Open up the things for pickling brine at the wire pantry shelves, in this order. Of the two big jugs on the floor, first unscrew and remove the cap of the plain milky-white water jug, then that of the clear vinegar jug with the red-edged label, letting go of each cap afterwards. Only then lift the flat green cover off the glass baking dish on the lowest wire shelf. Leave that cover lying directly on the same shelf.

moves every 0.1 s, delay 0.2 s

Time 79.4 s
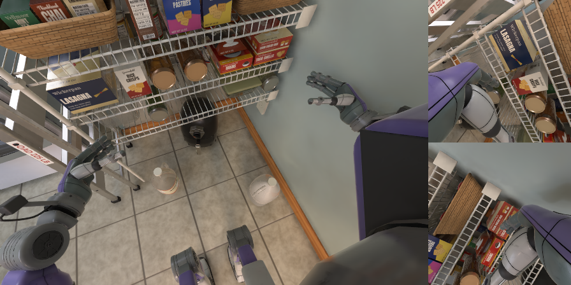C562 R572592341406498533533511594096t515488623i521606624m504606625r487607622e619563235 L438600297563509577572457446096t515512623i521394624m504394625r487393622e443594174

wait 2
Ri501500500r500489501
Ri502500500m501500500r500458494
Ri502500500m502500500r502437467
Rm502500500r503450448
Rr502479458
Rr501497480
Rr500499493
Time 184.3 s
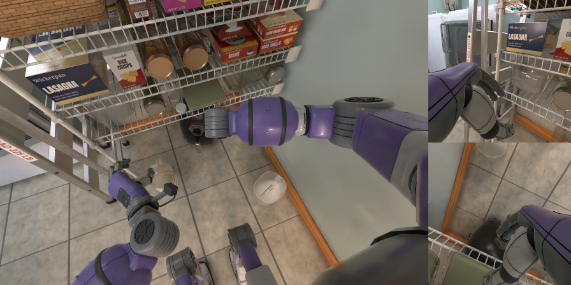C562 R506633347488536592513593465070t515504624i524589625m506589625r490540566e574574299 L449620291493571570593530479050t515486624i524421625m507421626r490460566e430596192

done
